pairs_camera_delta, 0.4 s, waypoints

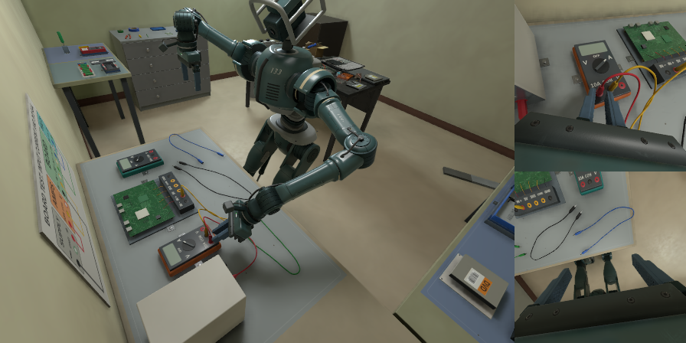R -263 -358 962, -6 75 66, -57 -57 59, 110. L -124 195 737, -75 55 37, -11 -66 75, 18. Base. Camera 709, 6 -75 -66

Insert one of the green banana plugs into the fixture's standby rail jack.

R: position x=+0 y=+0 z=+0 | L: position x=+62 y=-13 z=-25 rotation rx=-11.4 ry=+15.5 rz=-9.7 grip=+28 | base forward=+0 left=+0 turn_left=+0.0
